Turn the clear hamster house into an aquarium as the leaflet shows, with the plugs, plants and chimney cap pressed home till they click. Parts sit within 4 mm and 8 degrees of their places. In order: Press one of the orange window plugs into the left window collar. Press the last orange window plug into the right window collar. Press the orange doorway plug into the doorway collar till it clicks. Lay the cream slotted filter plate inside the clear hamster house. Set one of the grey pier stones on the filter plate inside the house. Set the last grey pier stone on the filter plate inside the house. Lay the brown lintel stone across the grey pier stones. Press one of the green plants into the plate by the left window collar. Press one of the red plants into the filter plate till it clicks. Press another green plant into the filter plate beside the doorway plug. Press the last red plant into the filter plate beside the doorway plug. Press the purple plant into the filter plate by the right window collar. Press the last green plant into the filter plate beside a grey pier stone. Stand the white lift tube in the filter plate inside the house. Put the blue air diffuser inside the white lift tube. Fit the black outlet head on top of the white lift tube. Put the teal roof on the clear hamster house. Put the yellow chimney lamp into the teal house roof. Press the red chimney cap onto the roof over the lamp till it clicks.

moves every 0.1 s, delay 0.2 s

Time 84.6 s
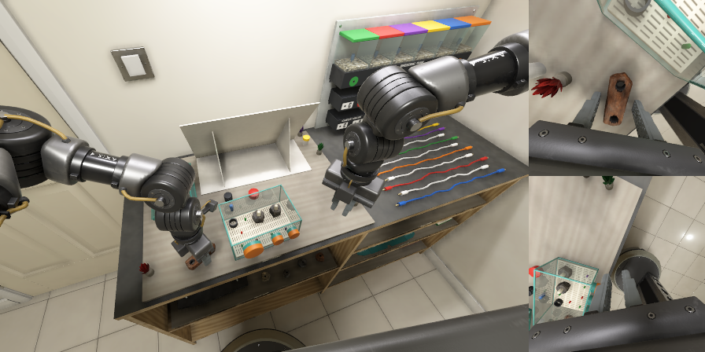C548 R544612325500600500580500440019e600519327 L453651312500600500571500430052e400552314 E491549

L500500500
hold
R500500500500500500522 L500500500500500500460
L500500500500500500460
L500500500500500500460
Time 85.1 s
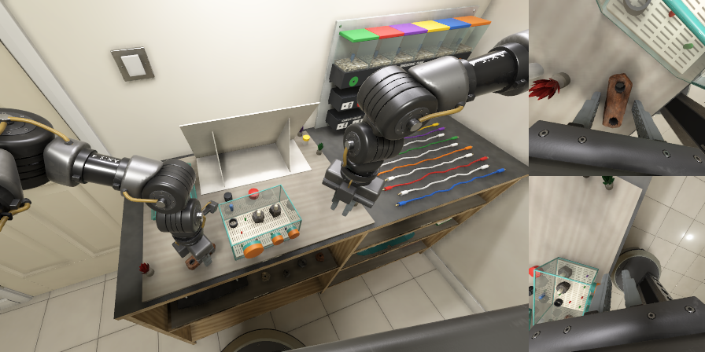C548 R544612325500600500580500440019e600519327 L453651312500600500571500430052e400552314 E491549

L500500500500500500460
hold
hold
R503502505500499500500 L500492500
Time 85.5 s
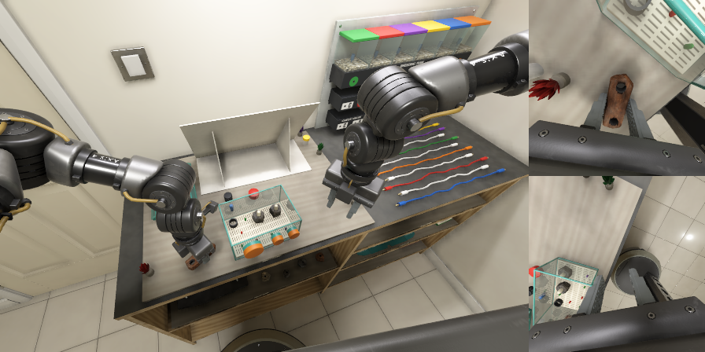C548 R544612325500600500580500440041e600519327 L453651312500600500571500430033e400552314 E491549

R508507515500498500500e506504498 L500479500
R515513527500497500500 L501463500
R521518538500496500500 L501449500
R525521544500495500500 L505442503500501501500e502451498
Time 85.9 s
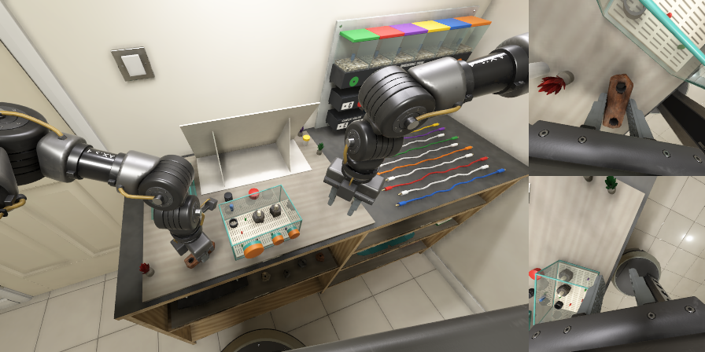C548 R547615330500600500582500442041e603521326 L453643312500600500571500430033e400546314 E491549

R527522546500495500500 L512442508500504501500e510447497
R527522547501495500500 L524450516499507500500e525445498
R527522547501495499500 L536463524499510500500e537459502
R526521548501494499500 L545476531500513500500e545476506
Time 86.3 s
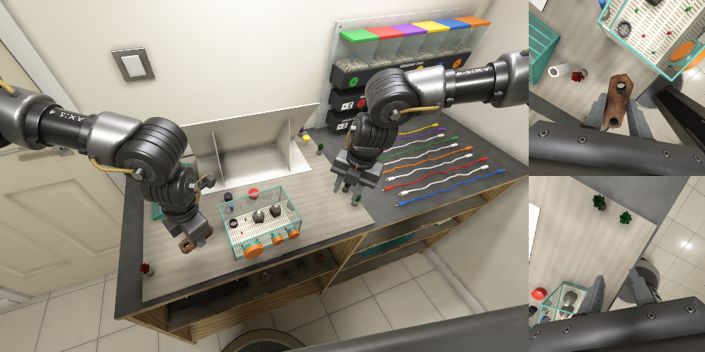C548 R558624351500600499586500449041e607528326 L460619316499600500567500425033e403526313 E491549

R526522546501494500500 L550488533500514500500e550492508
R521519540501495500500 L551498535500515500500e552501508
R517513530501497500500 L551506535501515500500e555507507
R509507518501498500500 L548513533501514500500e554512505
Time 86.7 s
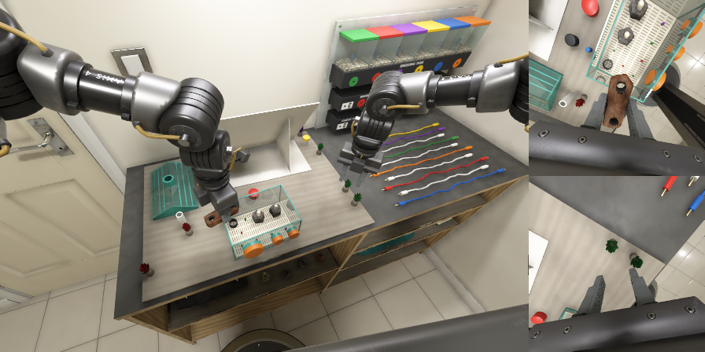C548 R567632366500600499589500455041e605533327 L477615327499600499553500415033e423520316 E491549

R504503508 L547518531501513499500e553519503
L540517526501511499500e546521501
L530514521501509499500
L518509513501506500500
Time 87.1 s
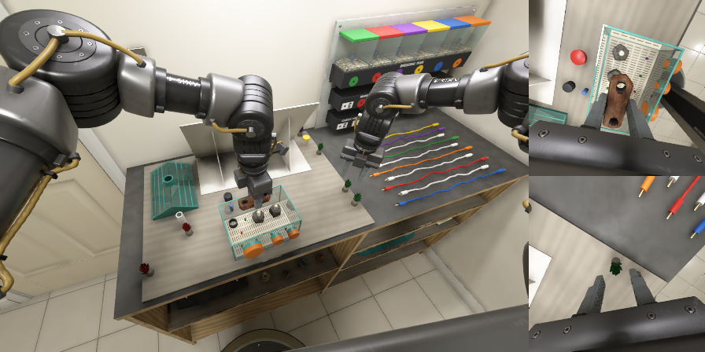C548 R570634371500600500590500456041e603535329 L495621340500600500537500407033e444527317 E491549

hold
L501501501
hold
hold
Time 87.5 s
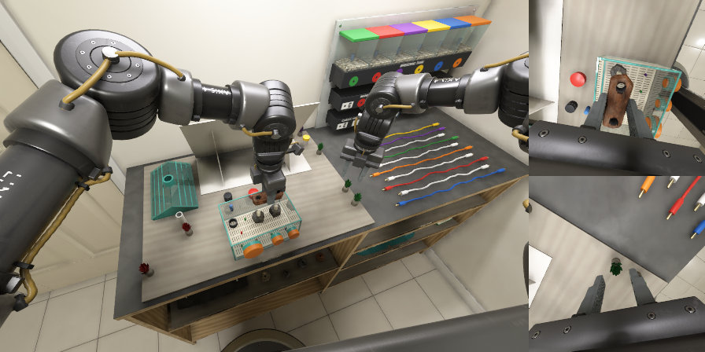C548 R569634371500600500590500456041e603535329 L500624343500600501532501405033e450529317 E491549

R500513501 L500512500500499500500
R500526501 L500524500500498500500
R499532501 L500533500
R499527502 L500533501
